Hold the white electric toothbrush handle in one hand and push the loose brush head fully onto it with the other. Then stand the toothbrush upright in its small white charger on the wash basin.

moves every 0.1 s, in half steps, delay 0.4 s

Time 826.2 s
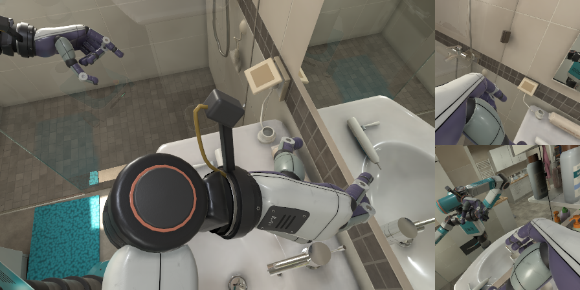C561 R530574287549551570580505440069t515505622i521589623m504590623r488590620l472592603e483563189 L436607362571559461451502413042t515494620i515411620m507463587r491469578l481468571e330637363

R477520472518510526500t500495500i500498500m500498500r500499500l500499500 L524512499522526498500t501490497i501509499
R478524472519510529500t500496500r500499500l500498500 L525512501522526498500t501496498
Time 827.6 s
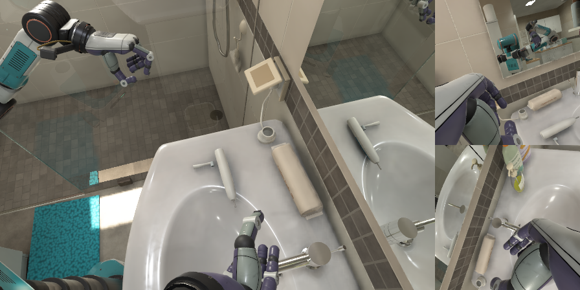C561 R512593269534541585529581449049t515516622i521580623m504580623r488581620l472582606e483589172 L454618362546582465411543483008t517472604i518433605m506464586r491469578l482468570e345638362

R493550506516502530500 L523528496524526499500
R496556511515502529500 L520528497524526499500
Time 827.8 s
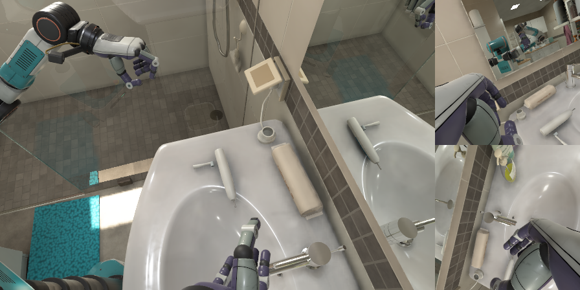C561 R510597268531538587519587455049t515515622i521580623m504580623r488581620l472582606e479591168 L456621362543584468411545496009t517472604i518432605m506464587r491469578l482468570e349638362

R495562524514502531500 L521528495524526499500
R497568535511504532500 L520530497524526499500
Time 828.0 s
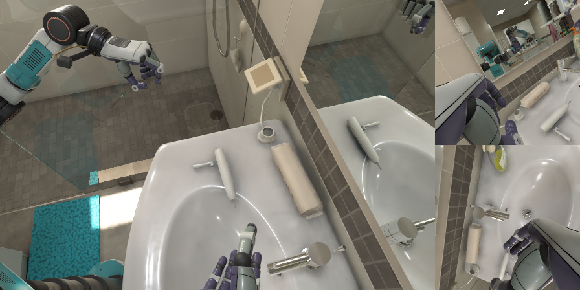C561 R508602268528536589508592461049t515515622i521580623m504580623r488581620l472582606e475592165 L459624362541587472411545510009t518472604i518432605m506464587r491469578l482468570e352639361

R499570547507504533500 L522530498525526497500
R499572559502504533500 L523528496525526497500
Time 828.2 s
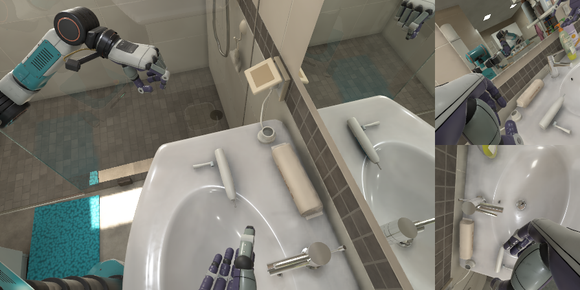C561 R508606268526534591500594465049t515515622i521580623m504580623r488581620l472582606e473594163 L461627362540588475413545520009t518472604i517432605m506464587r491469578l482468570e355638361

R497570570499506532500 L520528497524526499500
R497566576493508529500 L520530497524526499500
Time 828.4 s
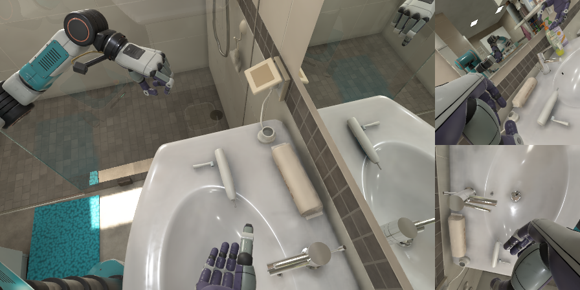C561 R507615272522531592485595472049t515515622i521580623m504580623r488581620l472582606e473595162 L463631361538591481417542536009t518472604i517432605m506464587r491469578l482468570e359638360

R494558577487510529500 L520530497524526499500
R490548576483514528500 L520530497524526499500
